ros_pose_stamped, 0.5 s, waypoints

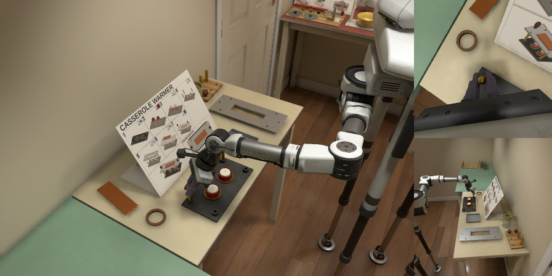R 751 376 77, 40 20 -89, 44 -90 0, 15. Base. Camera 479 1130 1011, 20 -72 -66, -97 -25 -1
pose: {position: {x: 0.7514, y: 0.3761, z: 0.0766}, orientation: {x: -0.948, y: -0.219, z: -0.225, w: 0.052}}
gripper: {position: 0.0154}
base: {forward: 0.0000, left: 0.0000, turn_left: 0.000}

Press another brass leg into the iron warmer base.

pose: {position: {x: 0.7514, y: 0.3762, z: 0.0589}, orientation: {x: -0.948, y: -0.219, z: -0.225, w: 0.052}}
gripper: {position: 0.0003}
base: {forward: 0.0000, left: 0.0001, turn_left: 0.000}
